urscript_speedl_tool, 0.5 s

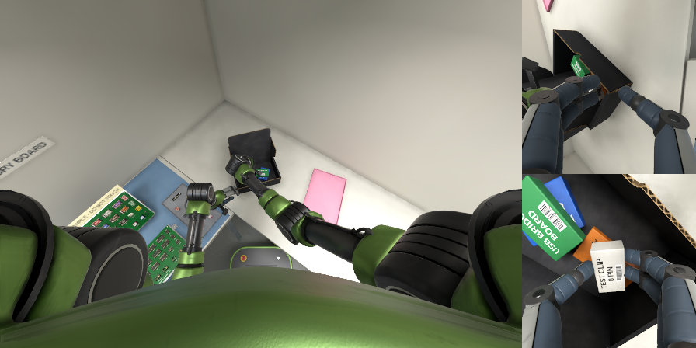R -67 889 439, 1 100 -1, -49 0 -87, 31, tips 0 -25 145, 12 24 146, -12 24 146. L -131 818 302, 56 71 44, -56 71 -43, 22, tips 0 20 145, 12 -19 147, -12 -20 147. Base. Head 0 63. Camera 938, 0 89 45, 100 0 0

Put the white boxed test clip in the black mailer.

speedl(in_tool([0.000, 0.000, 0.010, 0.01, -0.02, 0.00]), a=5) # right
rq_move(221) # right
set_thumb([0.000, 0.000, 0.000]) # right
set_index([0.000, 0.000, 0.000]) # right
set_middle([0.000, 0.000, 0.000]) # right
speedl(in_tool([0.000, 0.000, 0.000, 0.00, 0.00, 0.00]), a=5) # left
rq_move(209) # left
set_thumb([0.000, 0.000, 0.000]) # left
set_index([0.000, 0.000, 0.000]) # left
set_middle([0.000, 0.000, 0.000]) # left
set_base([0.000, 0.000, 0.000])
set_head([0.00, 0.00])
